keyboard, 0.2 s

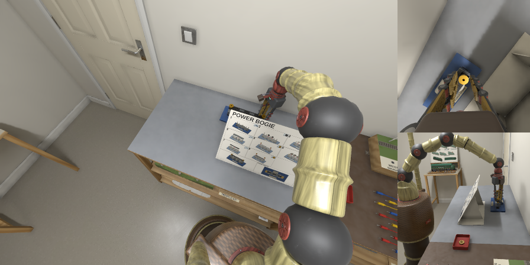R 371 772 546, 0 100 0, 23 0 -97, 33. Base. Camera 885, 0 87 49, 100 0 0

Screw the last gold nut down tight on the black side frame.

> q24
